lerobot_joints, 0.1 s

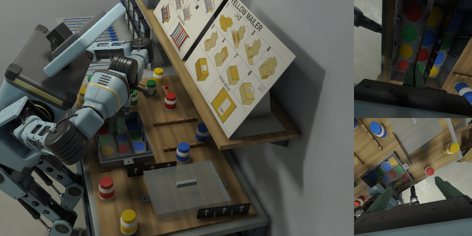R joints 156 46 -90 113 -54 104 -108, 384 -198 305, 0 0 -100, 0 -100 0, 110. L joints 128 4 -87 114 100 -89 39, 323 -57 122, 1 -2 -100, 94 33 0, 2. Torso joints 387. Base. Camera 550 -1309 1208, 1 78 -62, 100 5 8
{"right_j1.pos": 156.3, "right_j2.pos": 45.7, "right_j3.pos": -90.1, "right_j4.pos": 112.9, "right_j5.pos": -54.4, "right_j6.pos": 103.7, "right_j7.pos": -108.4, "right_grip.pos": 100, "left_j1.pos": 128.1, "left_j2.pos": 4.3, "left_j3.pos": -86.6, "left_j4.pos": 113.7, "left_j5.pos": 99.6, "left_j6.pos": -88.8, "left_j7.pos": 39.2, "left_grip.pos": 2, "t1.pos": 386.9, "forward.pos": 0.0, "left.pos": 0.0, "turn_left.pos": 0.0}

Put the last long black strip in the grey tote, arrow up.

{"right_j1.pos": 156.3, "right_j2.pos": 45.6, "right_j3.pos": -90.1, "right_j4.pos": 112.8, "right_j5.pos": -54.4, "right_j6.pos": 103.7, "right_j7.pos": -108.4, "right_grip.pos": 100, "left_j1.pos": 127.1, "left_j2.pos": 6.0, "left_j3.pos": -86.7, "left_j4.pos": 116.3, "left_j5.pos": 96.8, "left_j6.pos": -86.6, "left_j7.pos": 40.1, "left_grip.pos": 0, "t1.pos": 386.9, "forward.pos": 0.0, "left.pos": 0.0, "turn_left.pos": 0.0}
